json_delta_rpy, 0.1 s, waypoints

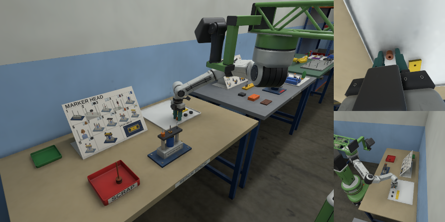R 874 39 819, 0 0 -100, 99 15 0, 32. Base. Camera -83 773 1484, 74 -50 -45, -56 -83 0

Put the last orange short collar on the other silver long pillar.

{"arm": {"position": {"x": 0.1, "y": 0.0, "z": 0.7}, "rotation": {"roll": 0.1, "pitch": 0.0, "yaw": -0.1}, "grip": 0.00}, "base": {"forward": 0.0, "left": -0.5, "turn_left": 0.0}}
